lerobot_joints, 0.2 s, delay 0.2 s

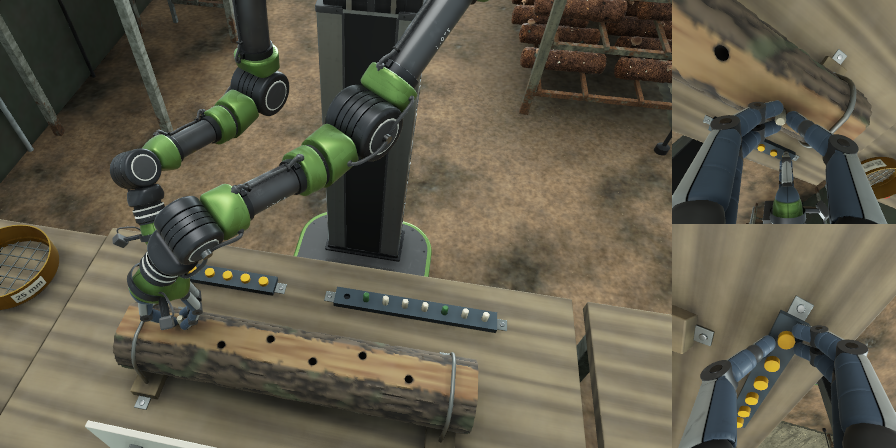R joints 25 -5 105 34 -78 121, 456 -332 31, 0 0 -100, -84 -54 0, 19, tips 0 -18 145, 12 17 146, -12 17 146. L joints -35 44 53 20 -62 149, 631 -213 152, 0 -1 -100, 45 -89 1, 3, tips 0 10 145, 12 -10 146, -12 -10 146. Torso joints 670. Base. Camera 993 159 945, -61 -15 -78, -21 98 -2
{"right_j1.pos": 25.2, "right_j2.pos": -5.2, "right_j3.pos": 105.1, "right_j4.pos": 33.8, "right_j5.pos": -78.1, "right_j6.pos": 121.4, "right_grip.pos": 15, "right_thumb_x.pos": 0.0, "right_thumb_y.pos": -18.3, "right_thumb_z.pos": 145.3, "right_index_x.pos": 11.5, "right_index_y.pos": 17.4, "right_index_z.pos": 146.3, "right_middle_x.pos": -11.5, "right_middle_y.pos": 17.4, "right_middle_z.pos": 146.3, "left_j1.pos": -35.5, "left_j2.pos": 44.2, "left_j3.pos": 53.3, "left_j4.pos": 20.0, "left_j5.pos": -61.8, "left_j6.pos": 148.6, "left_grip.pos": 2, "left_thumb_x.pos": 0.0, "left_thumb_y.pos": 10.4, "left_thumb_z.pos": 145.3, "left_index_x.pos": 11.5, "left_index_y.pos": -9.5, "left_index_z.pos": 146.4, "left_middle_x.pos": -11.5, "left_middle_y.pos": -9.7, "left_middle_z.pos": 145.9, "t1.pos": 669.6, "forward.pos": 0.0, "left.pos": 0.0, "turn_left.pos": 0.0}

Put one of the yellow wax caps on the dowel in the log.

{"right_j1.pos": 25.3, "right_j2.pos": -5.2, "right_j3.pos": 105.0, "right_j4.pos": 33.8, "right_j5.pos": -78.0, "right_j6.pos": 121.3, "right_grip.pos": 14, "right_thumb_x.pos": 0.0, "right_thumb_y.pos": -18.4, "right_thumb_z.pos": 145.3, "right_index_x.pos": 11.5, "right_index_y.pos": 17.9, "right_index_z.pos": 146.3, "right_middle_x.pos": -11.5, "right_middle_y.pos": 17.9, "right_middle_z.pos": 146.3, "left_j1.pos": -35.5, "left_j2.pos": 44.4, "left_j3.pos": 52.8, "left_j4.pos": 20.0, "left_j5.pos": -61.5, "left_j6.pos": 148.6, "left_grip.pos": 1, "left_thumb_x.pos": 0.0, "left_thumb_y.pos": 8.7, "left_thumb_z.pos": 145.2, "left_index_x.pos": 11.5, "left_index_y.pos": -8.6, "left_index_z.pos": 146.4, "left_middle_x.pos": -11.5, "left_middle_y.pos": -8.8, "left_middle_z.pos": 145.5, "t1.pos": 669.6, "forward.pos": 0.0, "left.pos": 0.0, "turn_left.pos": 0.0}
